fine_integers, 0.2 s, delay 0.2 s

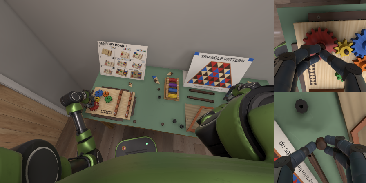R 345 -766 76, 0 1 -100, -80 60 0, 14, tips 0 -16 145, 12 16 146, -12 13 146. L 467 278 73, 0 0 -100, 89 -45 0, 0, tips 0 8 145, 12 -8 146, -12 -8 146. Base. Camera 93 -14 839, 48 -8 -87, -16 -99 0
34525,-76585,7551,-13974,28068,93,1350,0,-1584,14528,1152,1632,14570,-1151,1320,14629,46671,27815,7306,-26715,-16481,-30,0,0,773,14498,1152,-808,14564,-1152,-761,14632,0,0,0

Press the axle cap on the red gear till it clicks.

35791,-70998,8294,-15025,27596,19,0,0,-775,14218,1151,844,14263,-1151,843,14383,45349,27254,10559,-27842,-14437,37,0,0,417,14354,1151,-330,14521,-1151,-277,14521,2,-7,-6
